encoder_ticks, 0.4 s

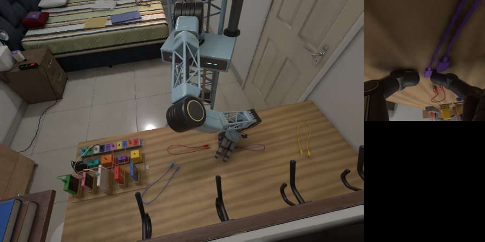R joints -11 101 48 114 72 -87 -55, 320 276 6, 19 -47 -86, 98 19 11, 18, tips 0 -21 155, 30 125 157, 0 21 160, -30 125 157. Torso joints 728. Camera 904 253 1016, -54 -21 -81, -31 95 -4
1921,3200,2597,3344,2867,1061,1424,18,0,-21,155,30,125,157,0,21,160,-30,125,157,728

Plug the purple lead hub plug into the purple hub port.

1903,3211,2594,3359,2865,1056,1461,26,0,-27,160,30,126,157,0,21,160,-30,125,156,727
